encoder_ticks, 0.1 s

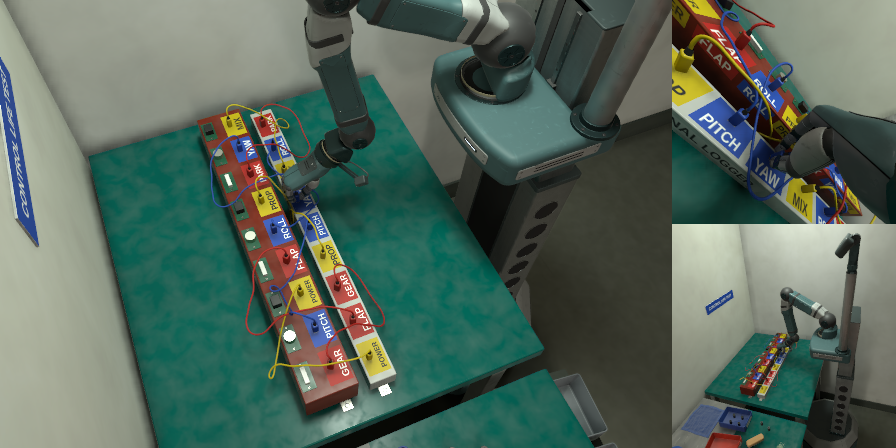R joints 14 59 135 -58 -15, 444 -89 59, 9 -18 -98, 99 -3 10, 0, tips 15 36 124, 17 56 126, 7 45 63. Torso joints 783. Base. Camera 689 729 1226, -21 -51 -83, -92 38 0
2206,2723,3582,1390,1878,0,15,36,124,17,56,126,7,45,63,783,0,0,2048

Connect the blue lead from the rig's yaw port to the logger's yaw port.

2202,2733,3574,1390,1879,0,18,63,113,21,29,113,7,45,63,782,0,0,2048
